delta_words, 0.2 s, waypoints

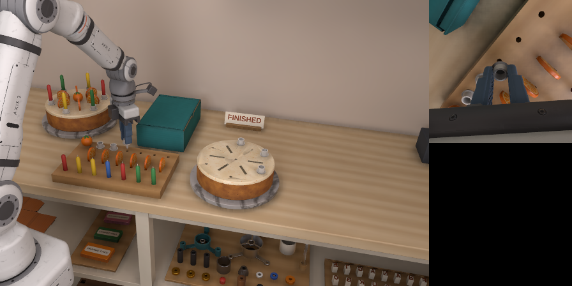R -241 677 1137, 0 100 -1, 55 0 -83, 18. Base. Camera 752, 2 52 86, 100 -4 0

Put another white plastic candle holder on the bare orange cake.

R right 22 up 38 near 13 tipaway 0 close 18
